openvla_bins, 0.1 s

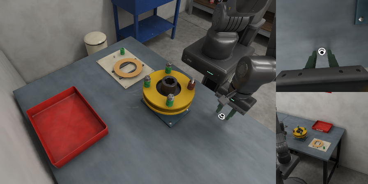R 326 80 652, 0 64 77, -63 -60 50, 31. Base. Camera 581, -1 -64 -77

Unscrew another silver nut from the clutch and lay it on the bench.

124 116 115 128 143 146 72 128 128 128
